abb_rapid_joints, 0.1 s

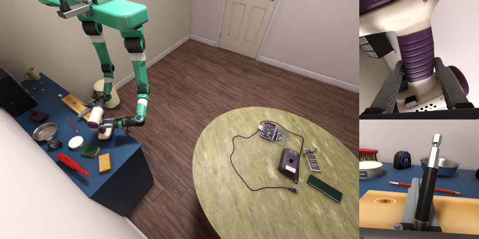R joints -32 -3 63 -128 -44 -43, 413 -97 89, 100 -2 0, -2 -100 0, 1. L joints 36 6 80 -87 83 69, 405 195 205, 68 -73 5, 69 67 29, 51. Torso joints 306. Base. Camera 612 966 1017, -50 -37 -78, -58 81 -2
T_ROB_R: MoveAbsJ [-32.1,-3.3,62.7,-127.9,-43.8,-42.8], vmax, fine, tool0;
T_ROB_R: g_MoveTo 1.0;
T_ROB_L: MoveAbsJ [35.7,5.7,80.1,-86.7,82.7,68.6], vmax, fine, tool0;
T_ROB_L: g_MoveTo 51.0;
Set_torso [306.1];
Set_base [0.0,0.0,0.0];

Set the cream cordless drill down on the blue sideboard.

T_ROB_R: MoveAbsJ [-32.1,-3.0,62.4,-128.0,-43.8,-42.7], vmax, fine, tool0;
T_ROB_R: g_MoveTo 5.5;
T_ROB_L: MoveAbsJ [36.1,6.8,74.3,-86.4,82.8,65.6], vmax, fine, tool0;
T_ROB_L: g_MoveTo 41.3;
Set_base [0.0,0.1,0.0];
